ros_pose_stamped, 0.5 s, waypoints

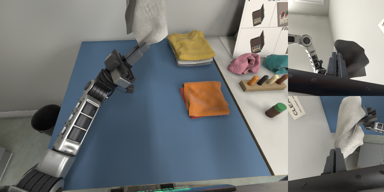R 477 -32 602, 43 34 -83, -89 2 -46, 2. L 452 -35 301, 24 -77 59, 96 30 0, 2. Base. Head -5 55. Camera 112 -6 545, 57 -5 -82, -9 -100 0
right_pose: {position: {x: 0.4770, y: -0.0324, z: 0.6016}, orientation: {x: -0.700, y: 0.653, z: -0.043, w: 0.285}}
right_gripper: {position: 0.0025}
left_pose: {position: {x: 0.4522, y: -0.0353, z: 0.3013}, orientation: {x: 0.267, y: 0.364, z: -0.530, w: 0.718}}
left_gripper: {position: 0.0019}
base: {forward: 0.0000, left: 0.0000, turn_left: 0.000}
head: {pan: -0.088, tilt: 0.959}

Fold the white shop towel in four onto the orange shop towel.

right_pose: {position: {x: 0.4736, y: -0.0703, z: 0.5747}, orientation: {x: -0.700, y: 0.643, z: -0.018, w: 0.310}}
left_pose: {position: {x: 0.4586, y: -0.0021, z: 0.3194}, orientation: {x: 0.355, y: 0.456, z: -0.500, w: 0.645}}
left_gripper: {position: 0.0000}
base: {forward: -0.0002, left: 0.0000, turn_left: 0.000}
